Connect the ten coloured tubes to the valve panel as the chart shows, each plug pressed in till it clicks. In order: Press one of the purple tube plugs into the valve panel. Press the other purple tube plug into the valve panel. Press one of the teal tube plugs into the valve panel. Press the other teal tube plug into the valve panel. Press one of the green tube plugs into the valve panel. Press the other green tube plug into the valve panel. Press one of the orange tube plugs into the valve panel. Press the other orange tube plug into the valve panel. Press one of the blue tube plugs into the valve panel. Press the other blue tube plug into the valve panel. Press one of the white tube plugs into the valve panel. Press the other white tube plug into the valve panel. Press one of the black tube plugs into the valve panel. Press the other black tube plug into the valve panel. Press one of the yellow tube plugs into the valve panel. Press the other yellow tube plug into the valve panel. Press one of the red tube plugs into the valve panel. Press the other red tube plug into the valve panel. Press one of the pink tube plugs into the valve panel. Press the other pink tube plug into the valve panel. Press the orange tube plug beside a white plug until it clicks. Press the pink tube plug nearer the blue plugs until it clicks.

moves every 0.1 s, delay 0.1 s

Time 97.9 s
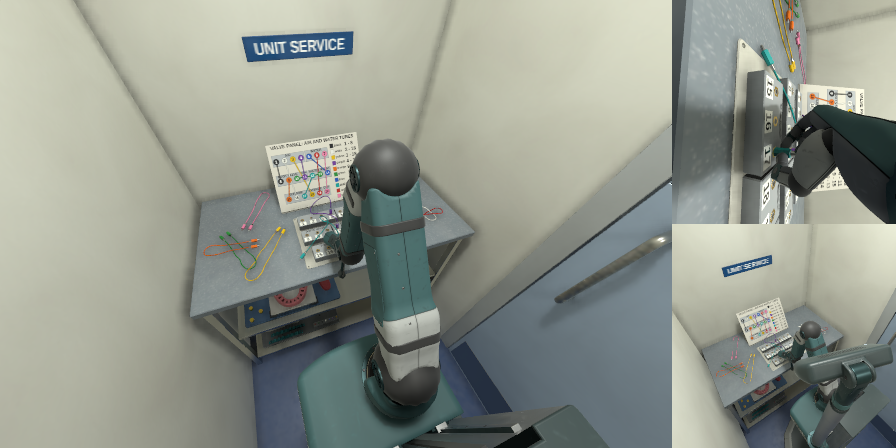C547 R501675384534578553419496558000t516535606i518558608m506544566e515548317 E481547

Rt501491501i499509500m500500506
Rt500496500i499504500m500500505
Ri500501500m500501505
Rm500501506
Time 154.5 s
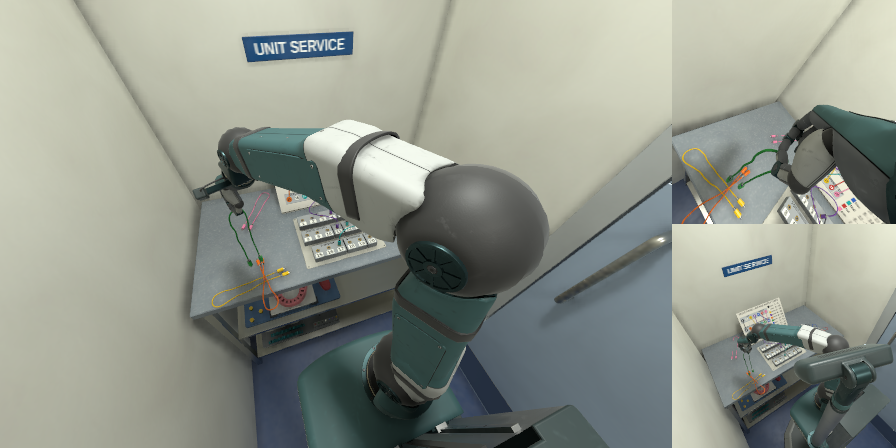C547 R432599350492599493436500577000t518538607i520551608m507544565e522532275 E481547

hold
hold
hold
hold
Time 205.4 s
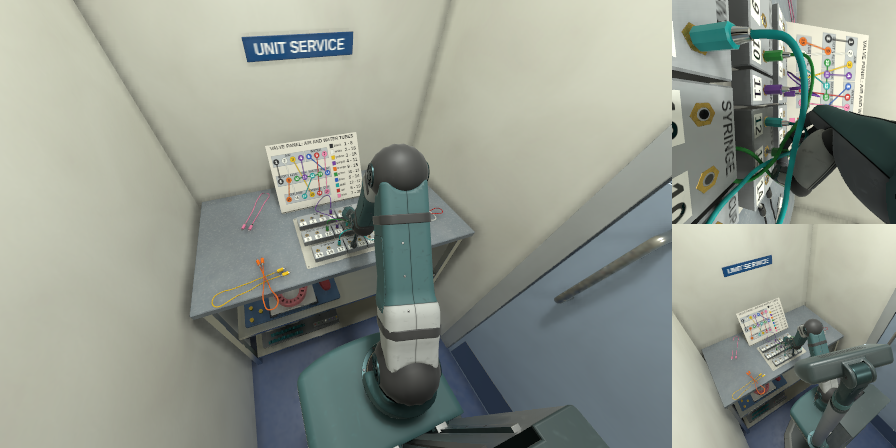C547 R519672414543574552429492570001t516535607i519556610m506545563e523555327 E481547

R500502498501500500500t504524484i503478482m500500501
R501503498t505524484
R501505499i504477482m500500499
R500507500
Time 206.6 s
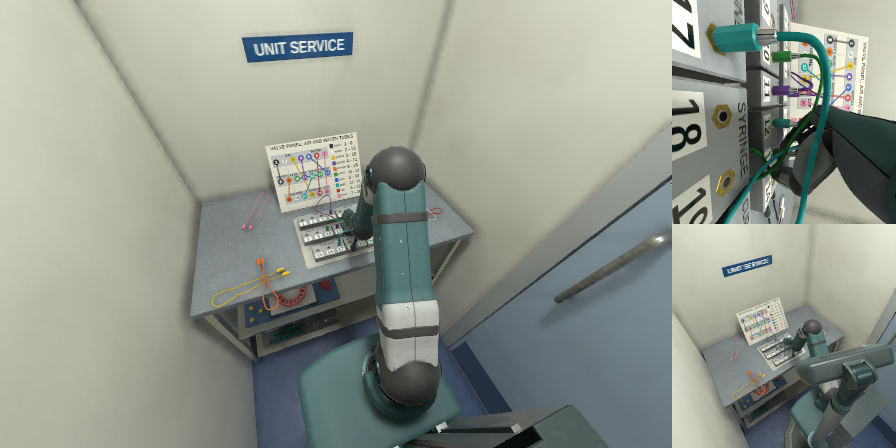C547 R519674414543573553429490570000t515536607i518557610m506545563e523557329 E481547

R501502500t506523485i506477482
R501501500t505517490i504483487m500500502
Rt503504497i501497494m500499507
Rt502494499i499508497m500500507
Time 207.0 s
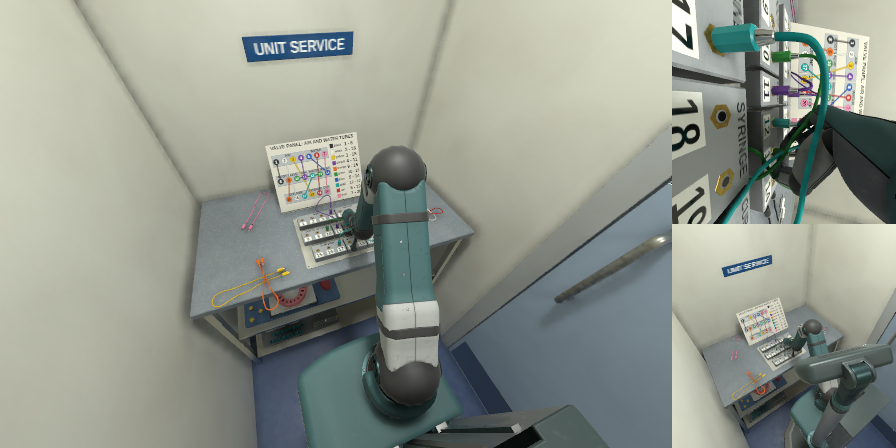C547 R519674414543573553429491570000t515535607i518557610m506545564e523557328 E481547

Rt502492500i499509497m500499505
Rt502491501i499510499m500500504
Rt501493501i499504500m500500504
R500500500i500501501m500500507
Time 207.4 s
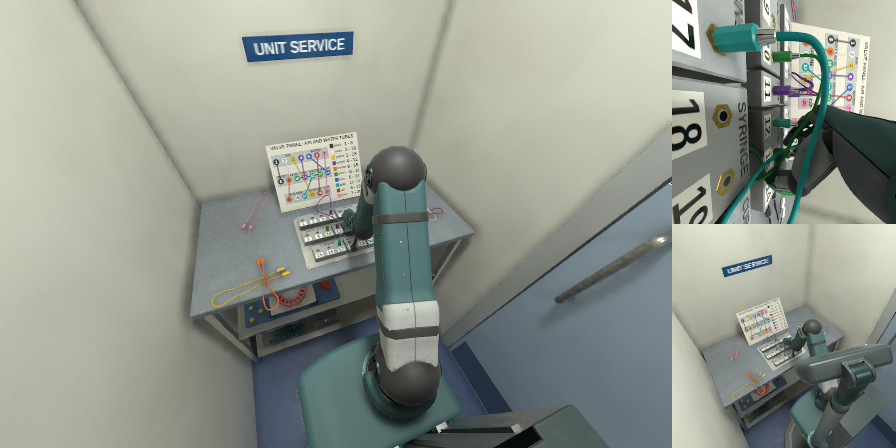C547 R520674413543573553429491570012t517528606i517566607m506544571e523557328 E481547

Ri500499501
Rt501499500m500500506
Rt501500500i500499500m500501504
hold
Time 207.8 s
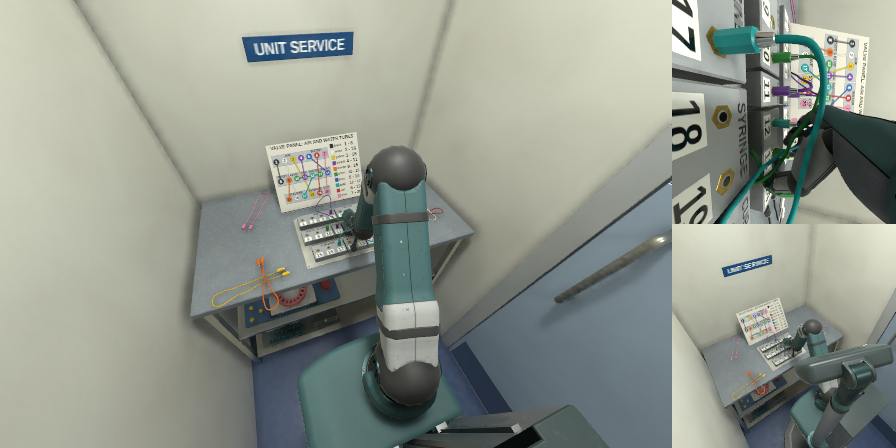C547 R519674413543573553429491570014t518525606i517566608m506543576e523557328 E481547

Rt500501500
R500500500t500501500
R495491494500499500500t500502500
R489480487500497500500m500501501
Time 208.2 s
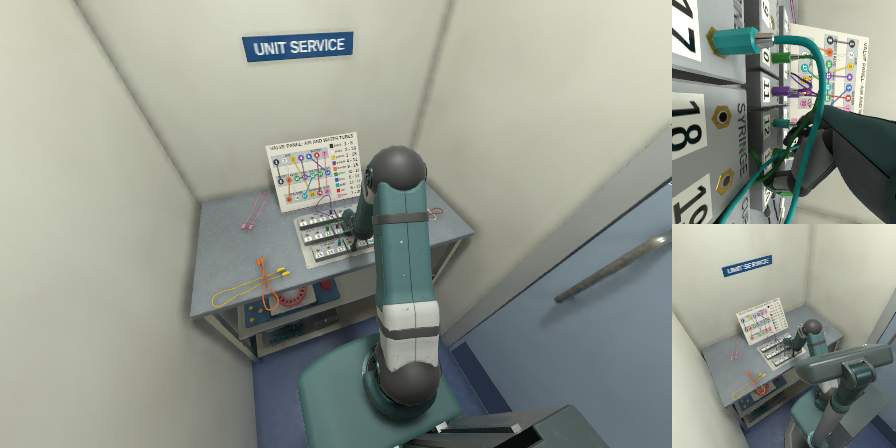C547 R519674413543573553429491570013t518527606i517566608m506543577e523556328 E481547

R487465484500497500500
R489455486500498500500t499500500
R494445492t499500500m500500498
R495440496499499500500
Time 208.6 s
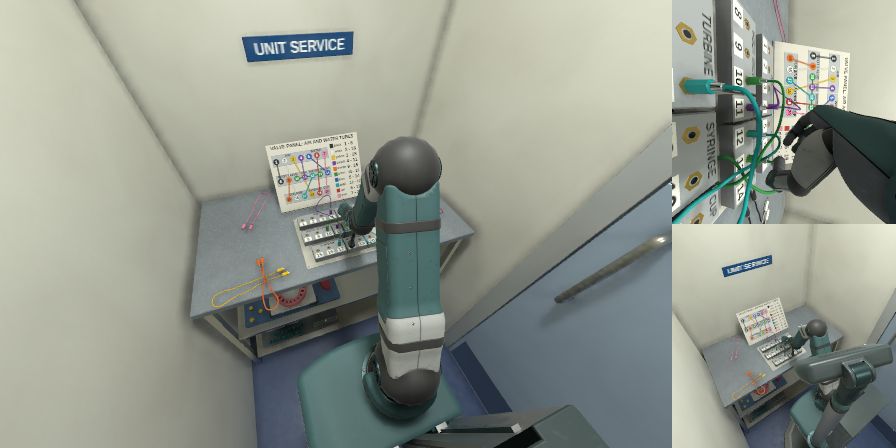C547 R515658407541573555427491567013t518528607i517566608m506544578e522547317 E481547

R483445494499496499500m500500498
R467457488499492499500m500499498
R452476483499489499500
R443491480499486499500
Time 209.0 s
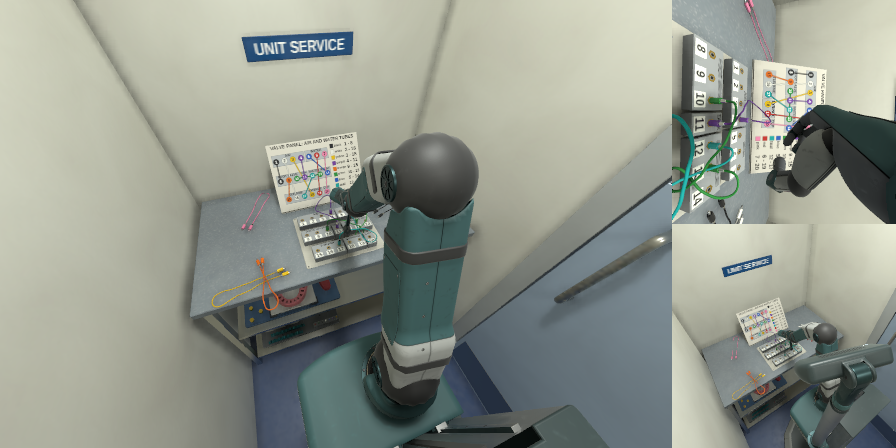C547 R505638403537573557422492561012t517528607i517566608m506544575e523537298 E481547

R439500478500485498500
R438501478500485498500
R437503477499485499500
R437507477499485499500
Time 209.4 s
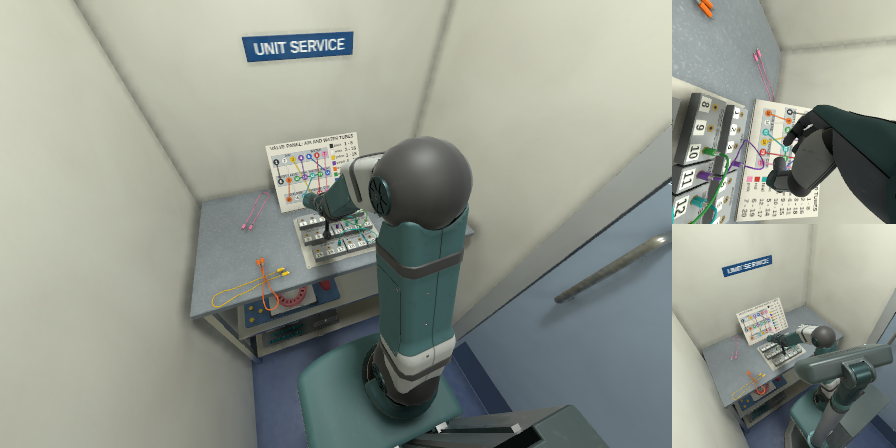C547 R481637395527572564410495544012t517528607i517566608m506543574e519536293 E481547

R439517478500486499500
R442527479500487499500
R446537480500488499500
R449542481500488499500
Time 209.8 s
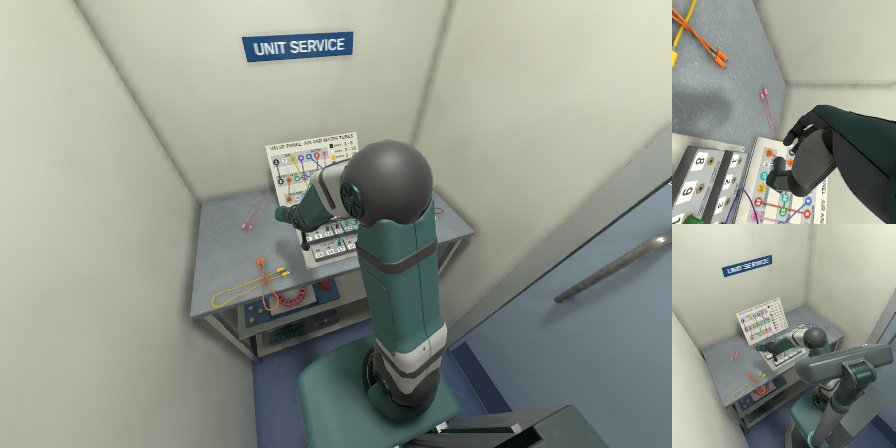C547 R457644387516572567403497526012t517528607i517566608m506543574e511538296 E481547

R451544481500489499500
R451544481500489499500
R452544481500490499500
R455541483500491499500
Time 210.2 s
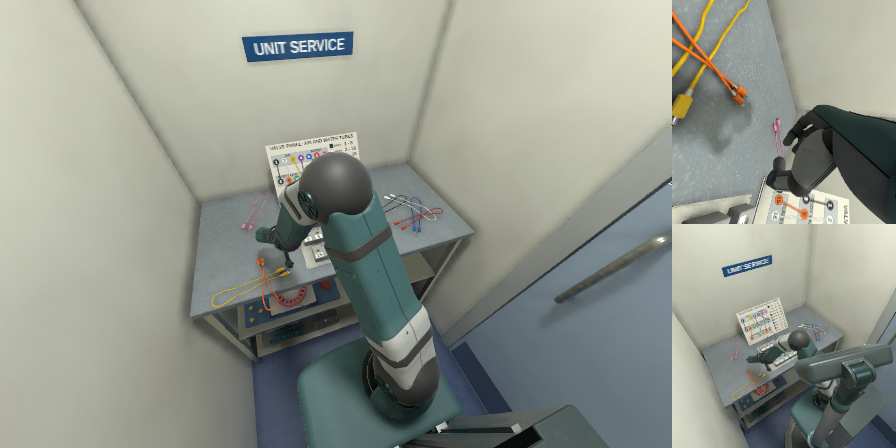C547 R438662379507572569401499511012t517528607i517566608m506543574e497547305 E481547

R464533486500493500500
R475523489500495500500
R486513493
hold
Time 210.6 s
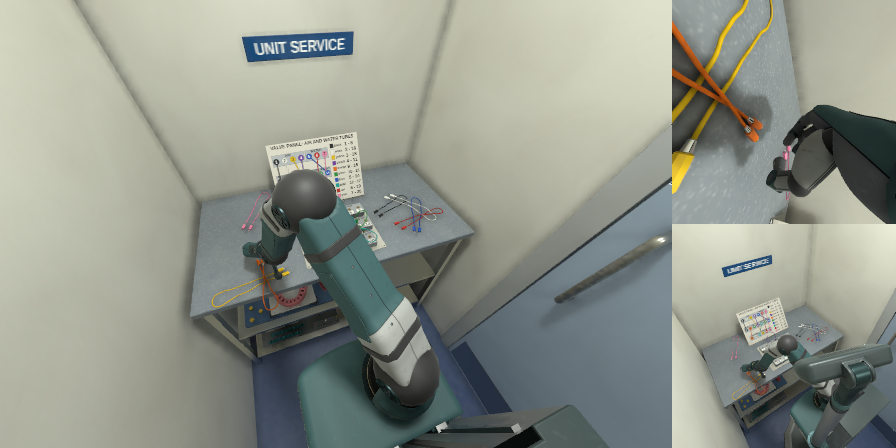C547 R425674375502572569400500502012t517528607i517566608m506543574e486556310 E481547

hold
hold
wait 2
R501509502i500501500
R502518505
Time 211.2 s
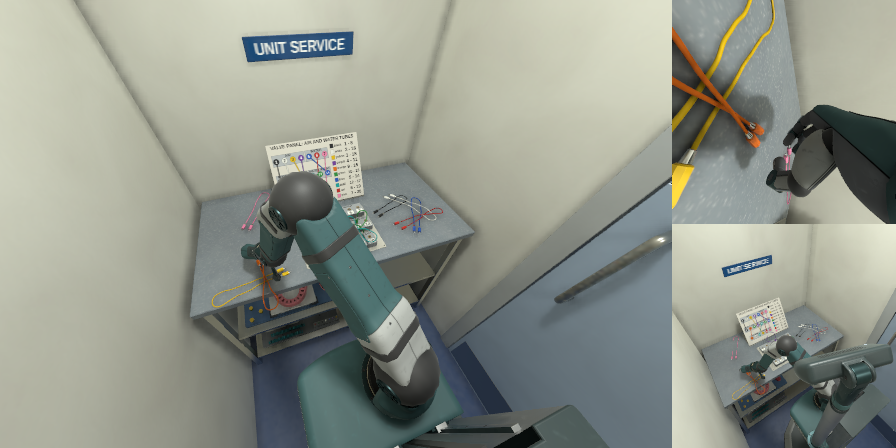C547 R424674374501572569400500501012t517528607i517566608m506543574e484557310 E481547

R502522504
R501520500
R502513492
R502506485500498500500
